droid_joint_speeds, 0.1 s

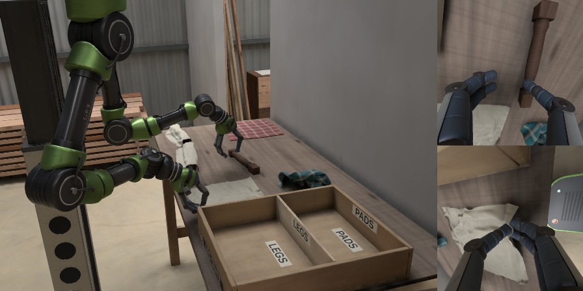R joints -48 -40 124 -59 -51 -106, 315 -133 36, 38 -1 -92, -92 2 -38, 0, tips 0 -5 145, 12 5 146, -12 5 147. L joints -3 -5 112 -9 -59 -168, 525 215 77, 15 1 -99, 98 14 15, 44, tips 0 31 146, 12 -30 147, -12 -30 147. Torso joints 709. Base. Camera 96 -1283 685, 23 91 -35, 96 -26 -4

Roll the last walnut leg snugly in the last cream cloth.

[0.00, 0.00, 0.00, 0.00, 0.00, 0.00, 1.00, 0.000, 0.000, 0.000, 0.000, 0.000, 0.000, 0.000, 0.000, 0.000, 0.13, 0.34, -0.38, 0.18, -0.11, -0.19, 0.65, 0.000, 0.000, 0.000, 0.000, 0.000, 0.000, 0.000, 0.000, 0.000, 0.000, 0.000, 0.000, 0.00]
